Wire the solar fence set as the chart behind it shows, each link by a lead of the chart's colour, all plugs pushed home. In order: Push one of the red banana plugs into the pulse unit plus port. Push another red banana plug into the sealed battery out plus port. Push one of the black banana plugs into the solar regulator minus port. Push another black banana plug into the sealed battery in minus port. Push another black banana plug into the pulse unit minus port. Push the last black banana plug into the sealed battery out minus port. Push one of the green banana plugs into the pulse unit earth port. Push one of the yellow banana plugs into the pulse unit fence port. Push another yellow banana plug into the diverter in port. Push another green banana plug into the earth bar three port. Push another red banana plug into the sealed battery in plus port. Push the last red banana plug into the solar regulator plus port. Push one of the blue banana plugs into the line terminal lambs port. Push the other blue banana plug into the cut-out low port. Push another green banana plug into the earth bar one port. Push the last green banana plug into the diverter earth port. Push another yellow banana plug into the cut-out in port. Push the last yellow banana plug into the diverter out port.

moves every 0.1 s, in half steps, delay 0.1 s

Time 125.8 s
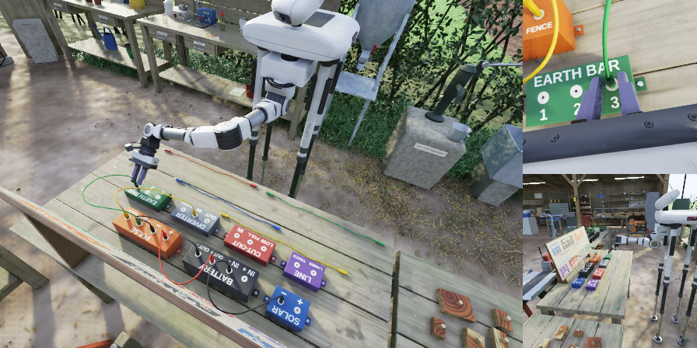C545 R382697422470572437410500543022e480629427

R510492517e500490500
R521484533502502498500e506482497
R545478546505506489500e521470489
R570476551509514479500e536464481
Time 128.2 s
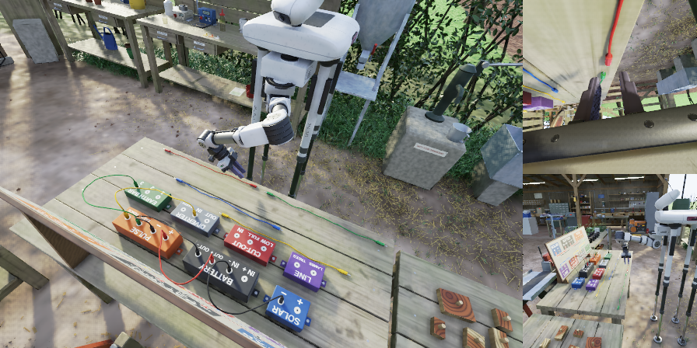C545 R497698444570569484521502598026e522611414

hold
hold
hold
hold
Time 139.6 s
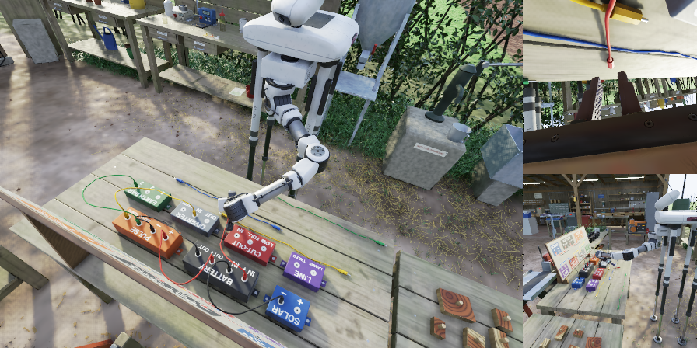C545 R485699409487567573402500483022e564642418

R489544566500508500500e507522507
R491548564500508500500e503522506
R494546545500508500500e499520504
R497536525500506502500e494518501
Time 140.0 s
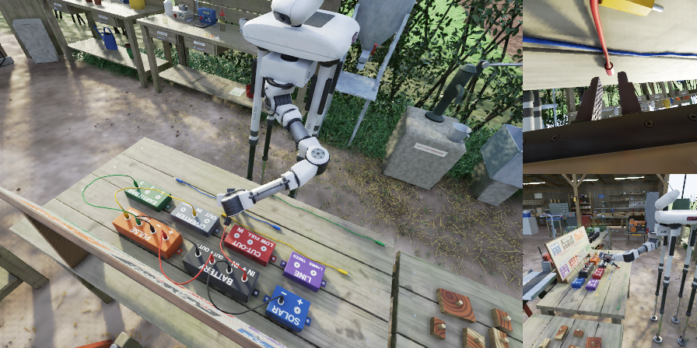C545 R483706421491567574401500487022e566646420

R499520508
hold
R500508502500500498478
hold
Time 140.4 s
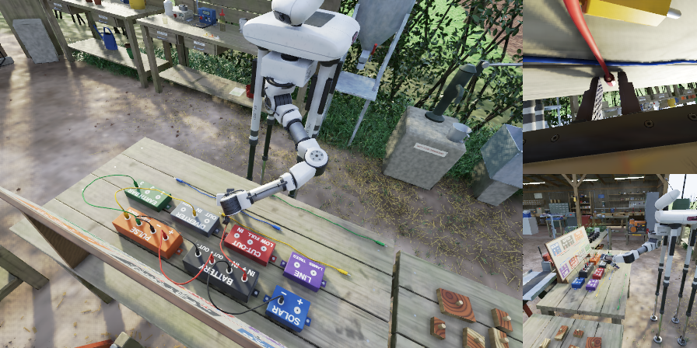C545 R483710424492567574401499490022e565648420

hold
hold
hold
hold
hold
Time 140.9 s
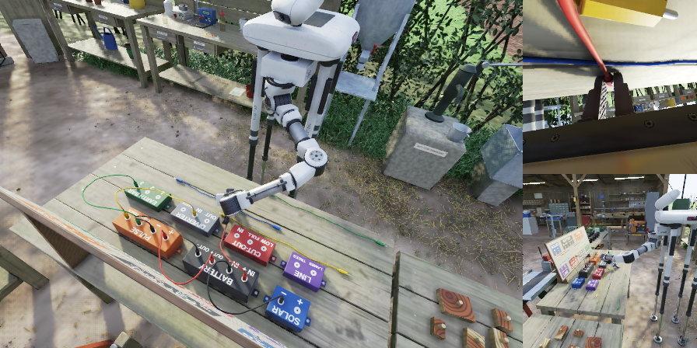C545 R482710424492567574401499490012e565648420

hold
R502482500500500500500
R502454498
R505422491490502501500
R512408484480506501500e520426499
R529402462470510500500
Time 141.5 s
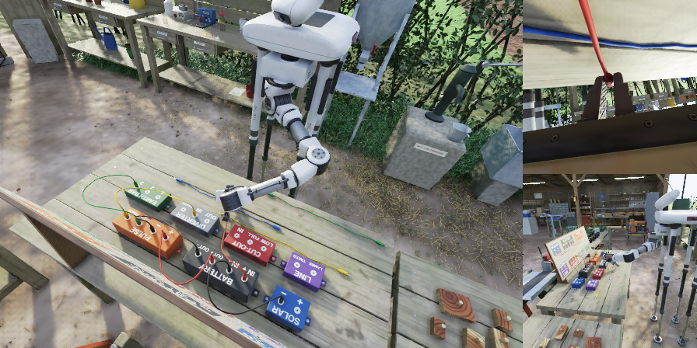C545 R483702423492569572401499490012e567644420

R546406437464514499500
R562426412458514500500
R571450401458514500500e533436522
R578474392458512502500e536450525
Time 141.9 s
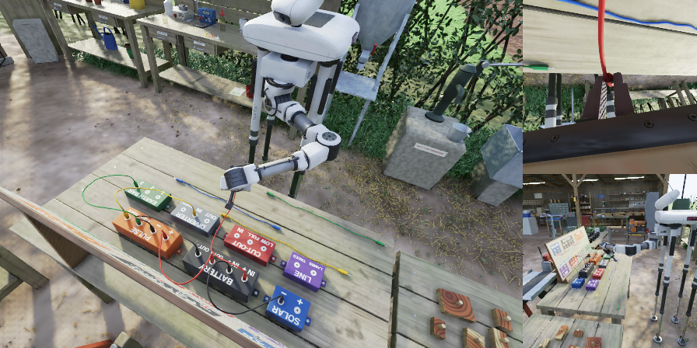C545 R491684412497585553400498499012e573627422

R579490388458512502500e536466525
R581498388458512504500e538480527
R579500388458514504500e538488527
R581500388458514504500e538498527
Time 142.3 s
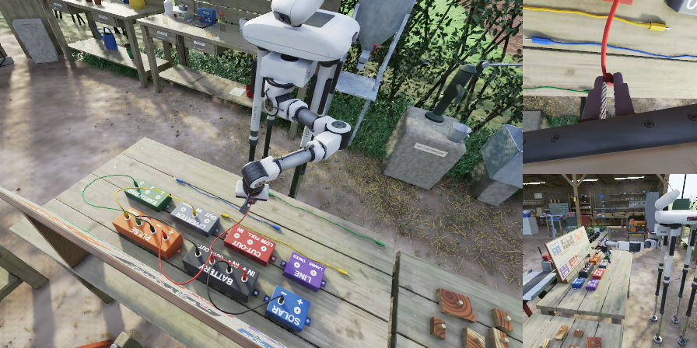C545 R507680389499596527400497508012e580619427

R579500386458512506500e536504525
R579502386460512506500e534506526
R579500386461512508500e532512524
R579500386461512508500e529520522
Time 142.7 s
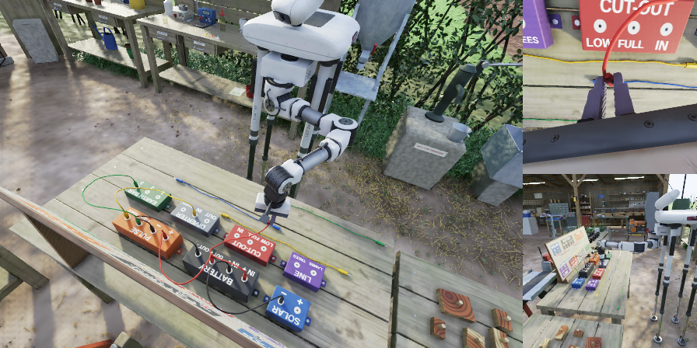C545 R524680366497600499402497518012e587620432

R579502384461512510500e527530520
R574504380461514510500e518532514
R566506378461514512500e506538501
R552512371461512512500
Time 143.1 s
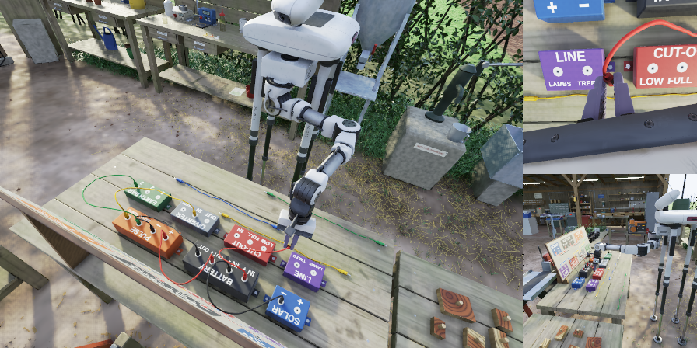C545 R538680346491597477404498526012e592624436

R538518369461512512500
R517526378463514511500
R497528393465514513500e462554473
R482526418469510512500
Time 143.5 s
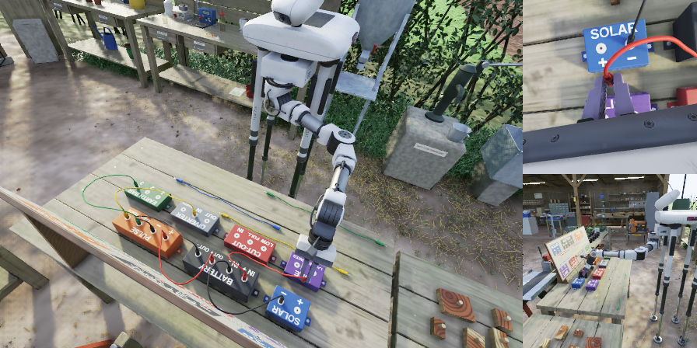C545 R549683318480585452407499537012e588635432

R477522441475508510500
R481516468
hold
hold
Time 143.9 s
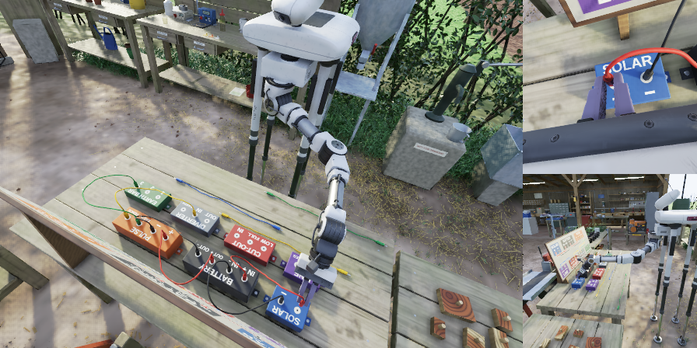C545 R546687305472575440410500543012e582643428

hold
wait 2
R498500500
R498500500
hold
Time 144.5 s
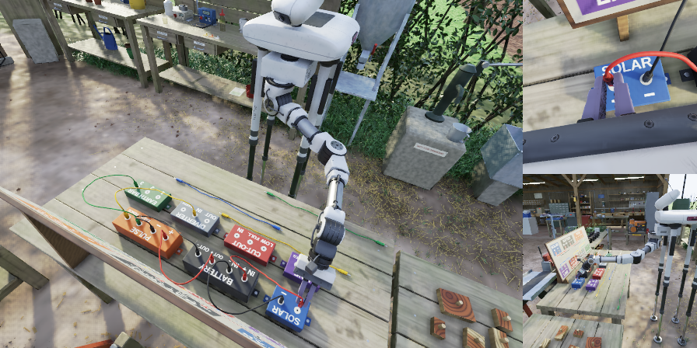C545 R546687305472575440410500543012e582643428

hold
R500520502
R503538504
R502540498
R499524490
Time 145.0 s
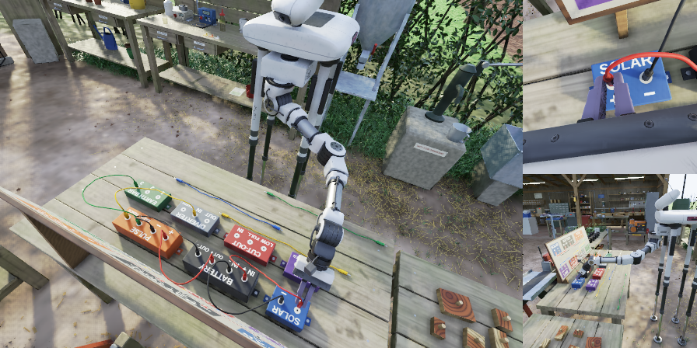C545 R546691305472575440410500543012e582645428

R495516493
R498514498
hold
R500508500500500502500
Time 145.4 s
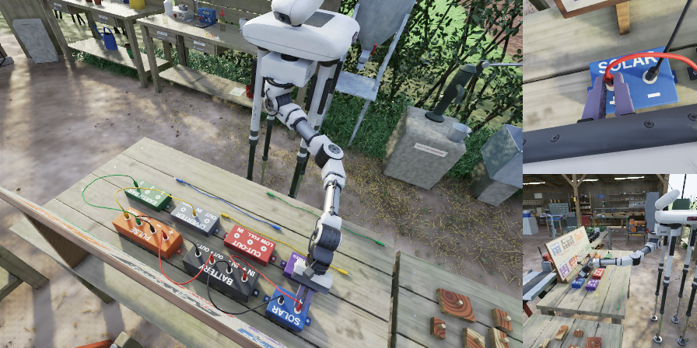C545 R546695304472575440410500543012e580647428

hold
hold
R498518500
R498528500
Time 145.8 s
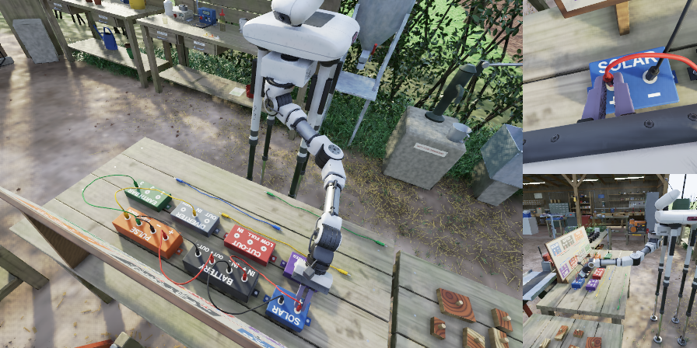C545 R546695304471574439410500543012e580648428

R498532500
R498534500
R498534500
hold
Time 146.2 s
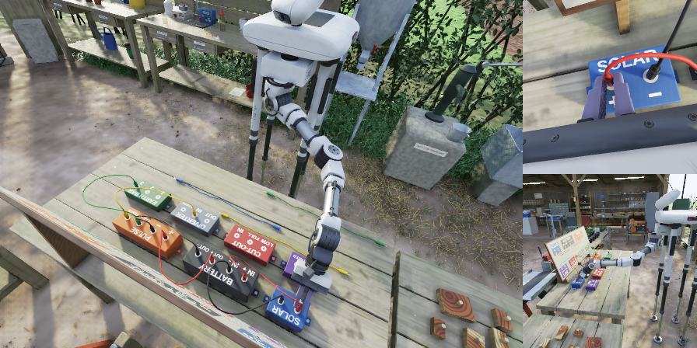C545 R546696304471573438410500543012e580649428

hold
R498512500e495494495
R498502500504500497510e499486496
R498498500
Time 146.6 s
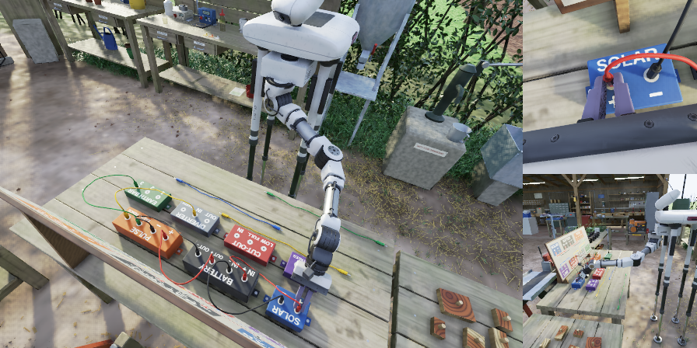C545 R546697304471573438410500543012e581649428

hold
hold
R503498504502500500500
R508494517
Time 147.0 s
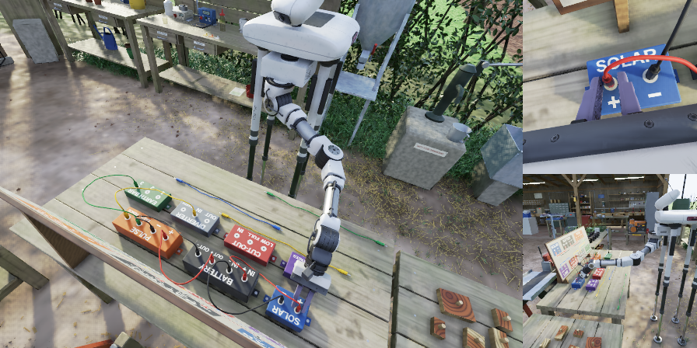C545 R545697304472574439410500543022e580648428

R517486532502502500500
R523480551503508492500
R530478567507516481500e554468539
R534478586512524468500e556452541
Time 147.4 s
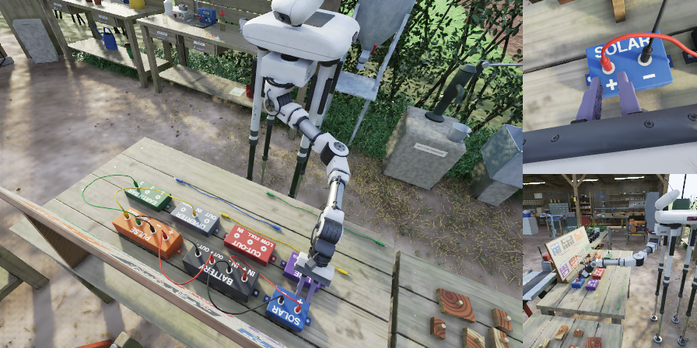C545 R549694312472576442411503546022e587647432

R538478600514530460500e555446545
R539482606516534455500e549444544
R539486608518534453500e542438542
R537488608518534453500e536438541
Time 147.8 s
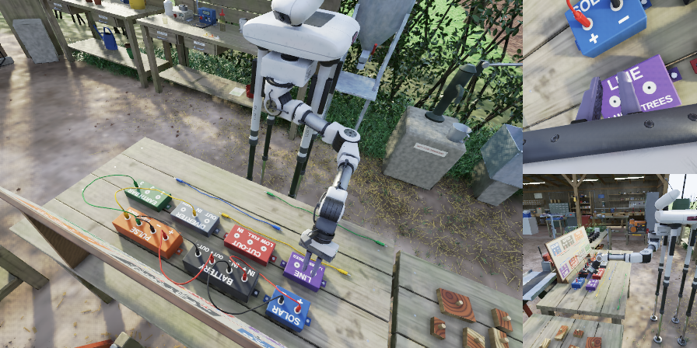C545 R556690332485587454426521564022e598637441

R534488608518534453500e530436540
R526490609518536455500e523438537
R516492611518536455500e517434536
R497490609518534455500
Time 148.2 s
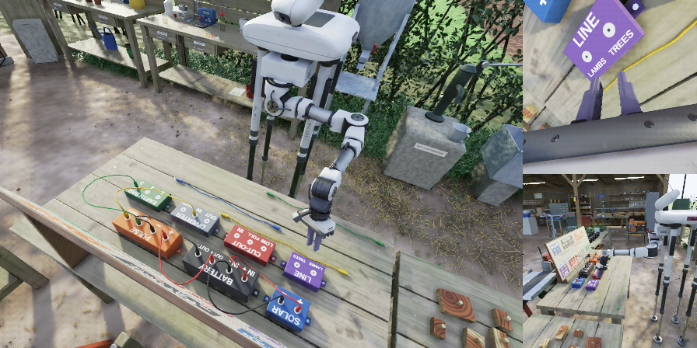C545 R562687354504594465452533582022e605624450

R477492606518534453500
R450492592518534453500
R428494577518534455500e449442453
R412498561518534455500e425450428
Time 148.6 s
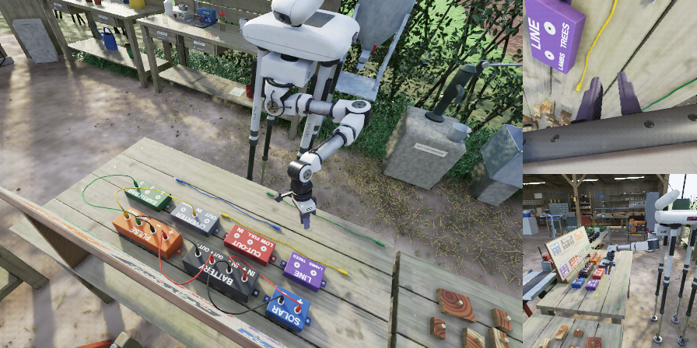C545 R556686374527592472484533593022e604612452

R402504552518534453500e407464412
R401516544518534453500e393484404
R405528540516534455500e382500406
R420542534516534455500
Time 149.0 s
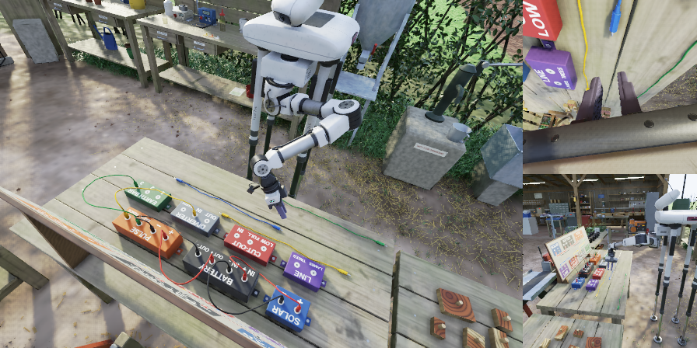C545 R536688384549583473516521596022e586604436

R437550527516532455500
R458548518513528464500
R473538510510520472500
R489522506506512485500
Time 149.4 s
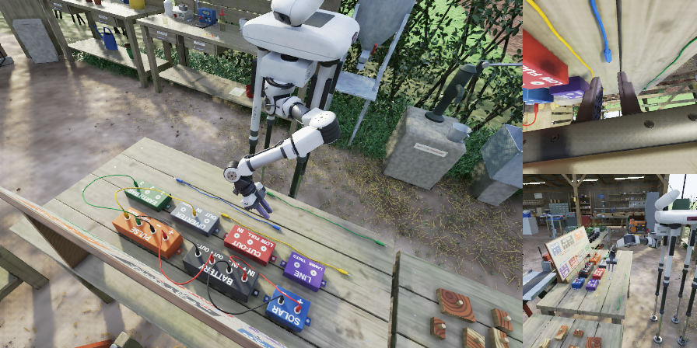C545 R525697389565569469540504592022e564609421

hold
R500502500
hold
R502502498
R519514489
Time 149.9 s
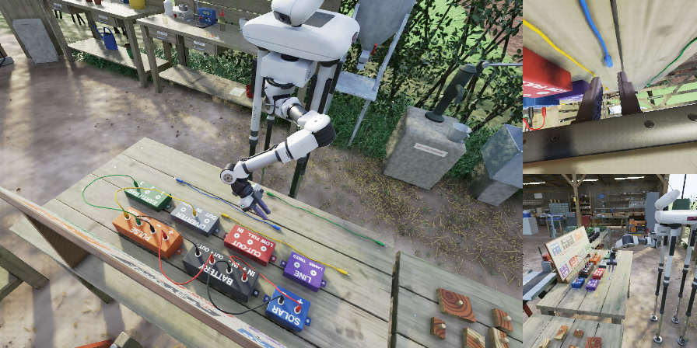C545 R524699389567567467543501590022e560611419

R538530481500502500500
R549546475500504500500
R547550475500504500500e523518505
R534544483502504500500e512512502
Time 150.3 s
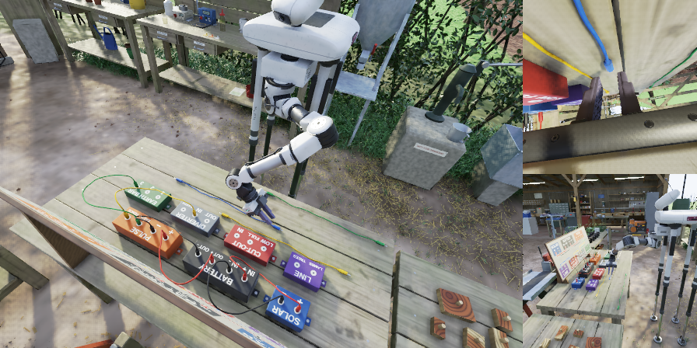C545 R530704386566567467544501590022e564614419

R517532492e504510499
R504518497500502500500e500508498
Re504508499
R500508500500500500479
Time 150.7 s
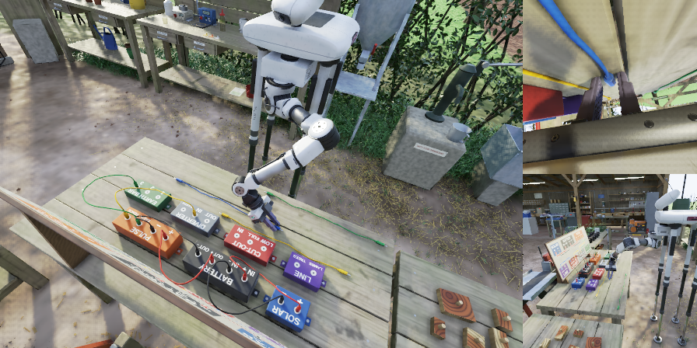C545 R534710384566567466546500589021e565616420

hold
R500508500502500502500
hold
hold
